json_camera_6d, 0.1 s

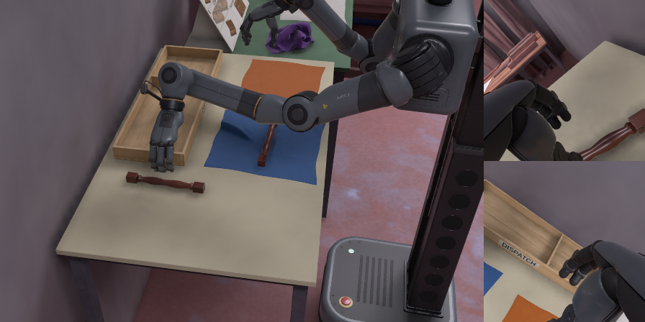R 56 -372 1865, -5 79 61, -98 -16 12, 60, tips 17 8 124, 27 85 125, 6 85 124, -16 86 121. L -209 -3 1591, -1 79 61, 19 -60 78, 44, tips 17 -16 124, 26 -77 125, 6 -77 125, -15 -77 121. Base. Camera 1120, 0 -76 -65
{"right": {"position": [0.056, -0.372, 1.865], "rotation": [-0.197, 0.595, -0.779, -0.979, -0.161, 0.125], "gripper": 0.060, "thumb": [0.017, 0.008, 0.124], "index": [0.027, 0.085, 0.125], "middle": [0.006, 0.085, 0.124], "ring": [-0.016, 0.086, 0.121]}, "left": {"position": [-0.209, -0.003, 1.591], "rotation": [-0.983, -0.117, 0.144, 0.185, -0.598, 0.780], "gripper": 0.044, "thumb": [0.017, -0.016, 0.124], "index": [0.026, -0.077, 0.125], "middle": [0.006, -0.077, 0.125], "ring": [-0.015, -0.077, 0.121]}, "base": [0.000, 0.000, 0.000]}

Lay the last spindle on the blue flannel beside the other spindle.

{"right": {"position": [0.055, -0.372, 1.865], "rotation": [-0.197, 0.594, -0.780, -0.979, -0.161, 0.125], "gripper": 0.060, "thumb": [0.017, 0.008, 0.124], "index": [0.027, 0.085, 0.125], "middle": [0.006, 0.085, 0.125], "ring": [-0.016, 0.085, 0.121]}, "left": {"position": [-0.209, -0.002, 1.591], "rotation": [-0.982, -0.118, 0.145, 0.187, -0.596, 0.781], "gripper": 0.044, "thumb": [0.017, -0.016, 0.124], "index": [0.026, -0.077, 0.125], "middle": [0.006, -0.077, 0.125], "ring": [-0.015, -0.077, 0.121]}, "base": [0.000, 0.000, 0.000]}
